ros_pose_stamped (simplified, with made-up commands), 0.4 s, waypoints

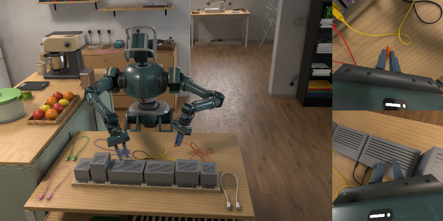R 703 -12 121, 50 35 -79, 54 -84 -4, 25. L 505 253 85, 22 -29 -93, -79 -61 0, 11. Base. Camera 1986 354 1020, -89 -10 -44, -9 100 -4
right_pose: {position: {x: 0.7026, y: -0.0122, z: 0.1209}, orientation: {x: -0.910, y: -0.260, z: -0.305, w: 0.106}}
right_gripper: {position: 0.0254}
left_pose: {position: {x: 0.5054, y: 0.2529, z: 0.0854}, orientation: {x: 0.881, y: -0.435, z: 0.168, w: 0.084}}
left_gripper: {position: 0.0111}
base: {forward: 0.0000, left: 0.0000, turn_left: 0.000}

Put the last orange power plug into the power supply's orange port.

right_pose: {position: {x: 0.7031, y: -0.0114, z: 0.0970}, orientation: {x: -0.910, y: -0.261, z: -0.305, w: 0.107}}
left_pose: {position: {x: 0.5839, y: 0.2117, z: 0.0880}, orientation: {x: 0.967, y: -0.132, z: 0.218, w: 0.021}}
left_gripper: {position: 0.0002}
base: {forward: 0.0000, left: 0.0002, turn_left: 0.000}
